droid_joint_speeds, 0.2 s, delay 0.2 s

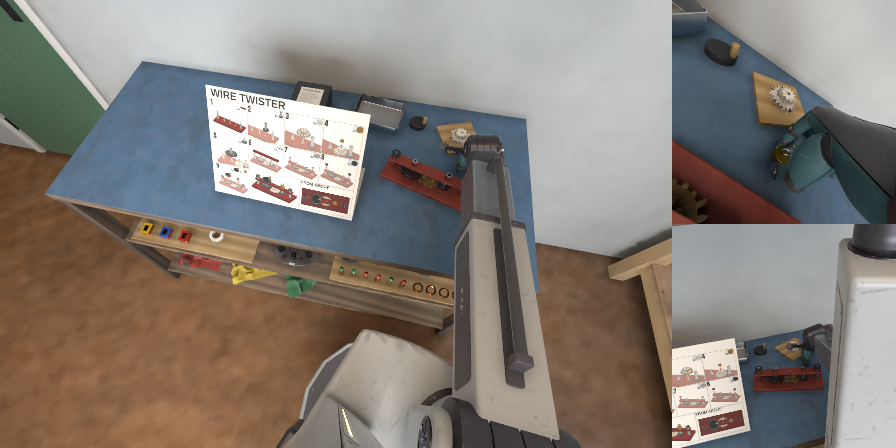R joints -20 76 151 -12 -41 20, 736 234 855, 0 0 -100, 99 10 0, 17, tips 15 32 122, 24 64 123, 6 63 123, -8 29 65, -17 31 56. Torso joints 703. Base. Head 34 63. Camera 6 207 1663, 37 26 -89, 57 -82 0

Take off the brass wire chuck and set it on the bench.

[0.00, 0.00, 0.000, 0.00, 0.00, 0.00, 0.80, -0.003, -0.022, 0.005, 0.003, 0.021, 0.003, 0.000, 0.018, 0.003, -0.002, 0.002, 0.005, -0.005, 0.000, -0.006, 0.000, 0.000, 0.000, 0.00, 0.00, 0.00]
